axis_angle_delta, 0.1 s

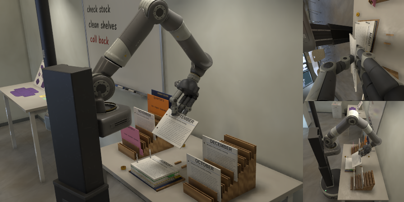R 399 -137 310, -60 16 -78, 76 -20 -62, 0, tips 0 -9 174, 30 11 189, 0 13 190, -30 16 190. Base. Camera -889 -1152 861, 71 64 -28, 66 -75 -6

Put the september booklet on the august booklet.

position: -0.7 2.3 -2.8; rotation: 0.25 0.97 0.00 8.1; gripper: 0.0; thumb: 0.0 1.1 -0.5; index: 0.0 -0.4 -0.1; middle: 0.0 -0.7 -0.1; ring: 0.0 -0.4 -0.1
base: 0.0 0.0 0.0
